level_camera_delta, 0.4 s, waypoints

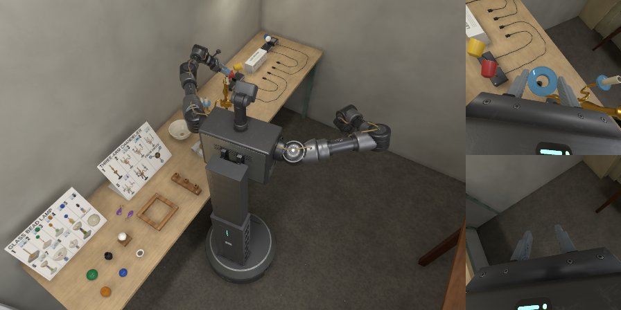R 639 1425 1210, 50 77 39, 60 1 -80, 46. L -97 1416 1770, 71 69 12, 19 -2 -98, 57. Base. Camera 1752, -3 80 59, 100 4 0

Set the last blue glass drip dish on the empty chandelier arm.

R499500500 L500516501500500500496 B500500500
